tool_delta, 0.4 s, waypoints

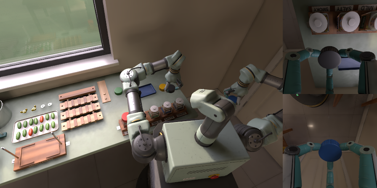R 592 822 653, 6 100 3, 16 -4 99, 52, tips 0 -33 139, 30 17 138, -29 18 138. L 197 795 724, 0 100 -1, -65 -1 -76, 52, tips 0 33 139, 28 -18 137, -30 -19 138. Base. Camera 929, 1 76 65, 100 -1 0

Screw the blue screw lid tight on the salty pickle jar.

R500500500500500500485t500517492i482487492m519488491 L577512492500500538485t500483492i481510492m521513491 B500500500
